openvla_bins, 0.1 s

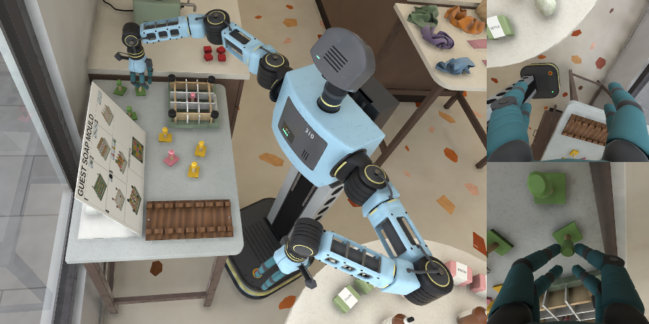R -398 -317 1511, -2 59 80, 22 -78 58, 17, tips 18 -16 131, 19 16 132, -19 14 131, -19 -16 131. L 106 293 1026, -16 56 81, -87 30 -38, 112, tips 19 66 131, 19 -66 131, -19 -66 131, -19 66 131. Base. Camera 2031, 16 -56 -81

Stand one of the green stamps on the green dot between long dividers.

128 128 128 128 128 128 41 128 128 128 128 128 128 128 127 128 128 128 128 128 128 128 128 128 128 255 128 128 128 128 128 128 128 128 128 128 128 128 128 128 128
